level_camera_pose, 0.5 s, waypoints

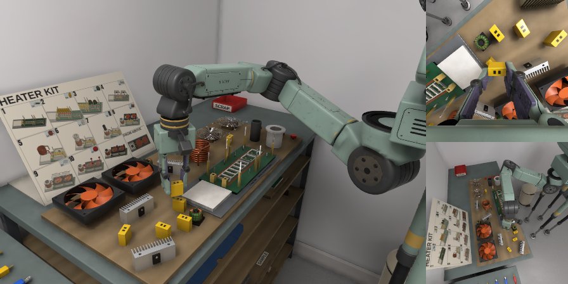R -77 413 644, -1 100 0, -91 -1 -41, 30. Base. Camera 514, 2 42 91, 100 -4 0
R481603411499600500409499459030 B500500500

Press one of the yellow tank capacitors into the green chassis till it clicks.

R503598434500600500402500521021
